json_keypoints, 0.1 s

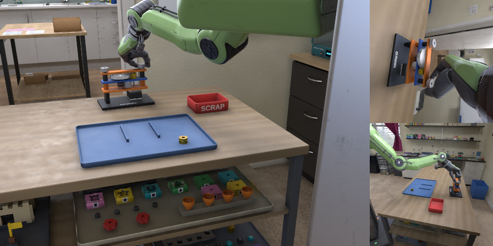R 642 -494 988, 2 -68 -73, 98 15 -12, 16, tips 16 26 124, 15 69 126, 6 44 64, -10 42 57. Base. Camera -135 445 1245, 51 -78 -36, -84 -54 -1
{"arm": {"points": [639.9, -412.6, 1075.7, 624.3, -497.2, 990.2, 659.8, -491.6, 985.8], "thumb": [15.6, 25.5, 124.1], "index": [14.6, 69.3, 125.7], "middle": [6.2, 44.2, 63.5], "ring": [-10.0, 41.7, 56.8]}, "base": [0.0, 0.0, 0.000]}

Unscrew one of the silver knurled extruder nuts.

{"arm": {"points": [639.9, -412.9, 1076.1, 622.2, -497.7, 990.7, 661.8, -491.5, 985.9], "thumb": [15.7, 23.3, 124.1], "index": [14.6, 72.0, 125.7], "middle": [6.2, 44.2, 69.4], "ring": [-10.0, 40.6, 61.9]}}
